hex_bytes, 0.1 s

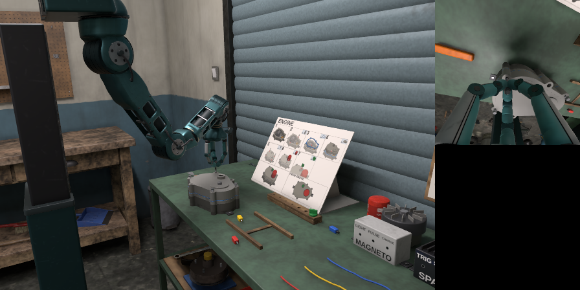R -25 397 1333, 0 100 -8, 27 -8 -96, 1, tips 0 -9 152, 6 4 153, -9 5 152. Base. Camera 520, -1 24 97, 100 5 0

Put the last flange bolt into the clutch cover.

806805808800800800FFF800800800800800800800800800800800800
